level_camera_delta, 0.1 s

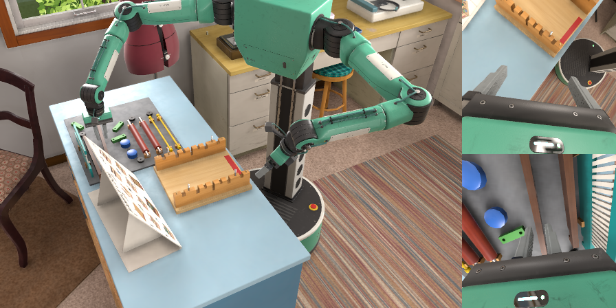R -536 1200 1520, 1 100 0, -93 1 -37, 22. L 129 1030 1154, -43 85 31, 57 -1 82, 110. Base. Camera 1267, 0 65 76, 100 0 0

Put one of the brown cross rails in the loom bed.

R500525501500500500500 L500500500
